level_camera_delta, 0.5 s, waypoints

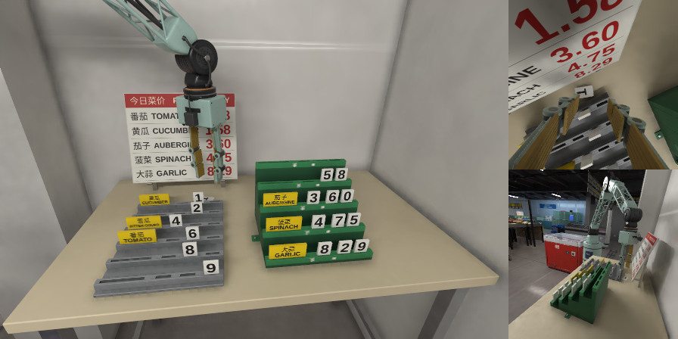R -143 344 734, 3 100 5, 89 0 -45, 59. Base. Camera 456, 1 41 91, 100 -1 0

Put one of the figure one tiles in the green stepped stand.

R481564521502465499500 B500500500
